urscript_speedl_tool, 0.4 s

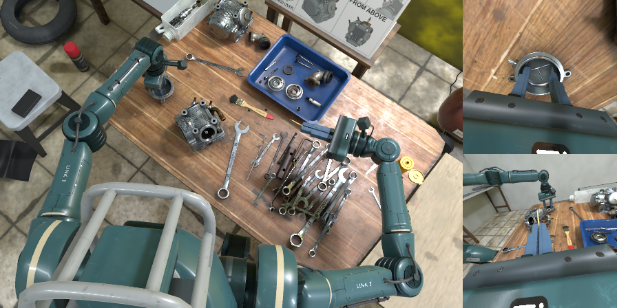R 214 889 369, -92 14 37, 37 -1 93, 1. L -219 1072 589, -2 100 0, -17 -1 -99, 36. Base. Camera 1098, 1 95 31, 100 -2 0

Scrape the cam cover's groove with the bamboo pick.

speedl(in_tool([0.000, 0.000, 0.000, 0.00, 0.00, 0.00]), a=5) # right
rq_move(255) # right
speedl(in_tool([0.001, 0.000, 0.006, 0.00, 0.00, 0.01]), a=5) # left
rq_move(173) # left
set_base([0.000, 0.000, 0.000])
